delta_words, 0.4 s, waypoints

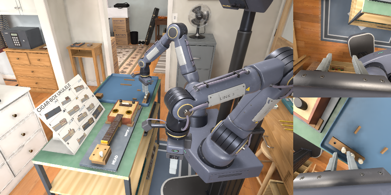R -21 671 1216, 0 100 -1, -47 1 88, 26. L 78 491 423, -2 100 1, 16 -1 99, 58. Base. Camera 1606, -1 51 86, 100 2 0

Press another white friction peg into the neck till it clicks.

R right 2 down 10 away 6 tipaway 0 L right 0 B500500500
